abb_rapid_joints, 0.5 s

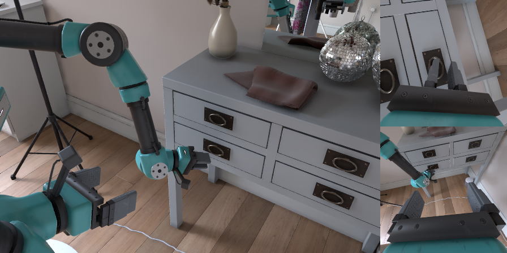R joints 39 37 130 105 57 -8, 464 -305 860, 77 55 -30, 60 -80 7, 94. L joints -11 93 78 20 -69 49, 742 42 569, 96 6 -26, -26 28 -92, 22. Camera 515 -730 1290, 18 79 -58, 97 -22 0
T_ROB_R: MoveAbsJ [39.1,36.9,130.2,105.3,57.3,-8.2], vmax, fine, tool0;
T_ROB_R: g_MoveTo 94.0;
T_ROB_L: MoveAbsJ [-10.5,92.9,78.4,19.7,-69.0,49.4], vmax, fine, tool0;
T_ROB_L: g_MoveTo 21.9;

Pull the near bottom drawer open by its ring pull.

T_ROB_L: MoveAbsJ [-9.5,92.7,77.5,18.8,-67.8,49.3], vmax, fine, tool0;
